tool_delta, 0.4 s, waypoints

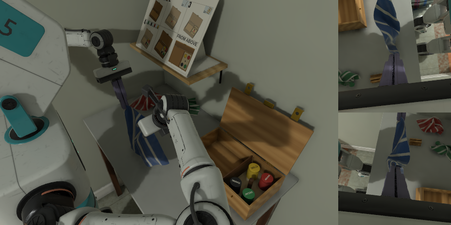R -99 545 554, -35 79 50, 81 0 58, 2. L -206 542 704, 18 95 -25, -81 0 -58, 2. Base. Camera 818, -4 64 77, 100 5 0

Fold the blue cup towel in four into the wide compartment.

R476486471500476500498 L524513499500495500498
